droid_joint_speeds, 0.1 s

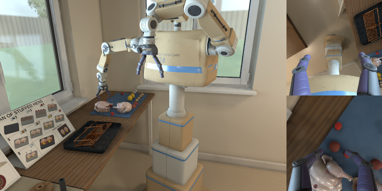R joints -13 90 -81 65 -5 13 -55, -33 -756 88, -14 -19 -97, -80 59 0, 58, tips 0 -38 146, 0 37 147. L joints 132 -12 -96 90 -74 41 -75, 283 -21 453, 0 0 -100, 0 -100 0, 126, tips 0 75 146, 0 -74 147. Torso joints 668. Base. Camera 1081 529 659, -76 -57 -32, -59 81 -3

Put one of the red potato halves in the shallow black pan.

[0.15, -0.61, 0.07, -0.76, -0.19, 0.13, -0.22, 0.54, 0.000, 0.000, 0.000, 0.000, 0.000, 0.000, 0.00, 0.01, 0.00, 0.01, 0.00, 0.00, 0.00, 0.00, 0.000, 0.000, 0.000, 0.000, 0.000, 0.000, 0.000, 0.000, 0.000, 0.00]
